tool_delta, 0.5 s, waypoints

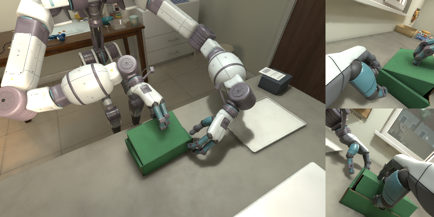R -38 533 480, 20 92 -33, 50 -39 -78, 52, tips 21 21 154, 30 94 155, 6 94 155. L 95 593 435, -70 71 11, 16 0 99, 51, tips 21 -22 153, 30 -93 154, 6 -93 154. Base. Camera 1420, -3 69 72, 100 5 0

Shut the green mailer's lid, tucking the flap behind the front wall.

R499496506529500500493t501505500i500499500m499498500 L499500500500500500501t500501500i500501500m500501500 B500500500
